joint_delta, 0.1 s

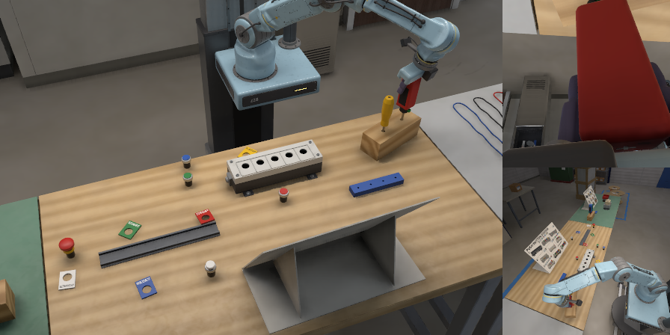R joints -25 47 14 58 -42 111 -18, 561 321 191, -25 -9 -96, 33 -94 0, 41. Torso joints 507. Base. Camera 1671 -550 1170, -67 22 -70, 33 95 -2

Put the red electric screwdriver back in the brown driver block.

R501503501510507483509490 B500500500
